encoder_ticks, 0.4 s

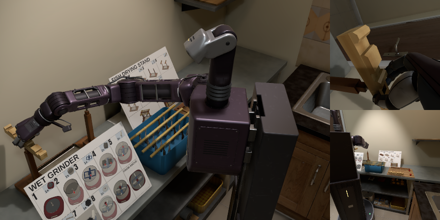R joints 72 21 -65 74 45 -56 -19, 688 -44 279, 52 -28 -81, 52 85 4, 22, tips 13 22 104, 20 56 105, 5 56 105, -8 36 47, -18 35 42. Torso joints 755. Base. Camera 109 778 1079, 9 -80 -60, -99 -12 1
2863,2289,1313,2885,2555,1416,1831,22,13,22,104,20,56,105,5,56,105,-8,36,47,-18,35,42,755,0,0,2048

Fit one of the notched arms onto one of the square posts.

2835,2286,1307,2875,2533,1444,1835,7,14,33,101,19,50,104,5,51,103,-8,35,47,-18,35,42,755,0,0,2048
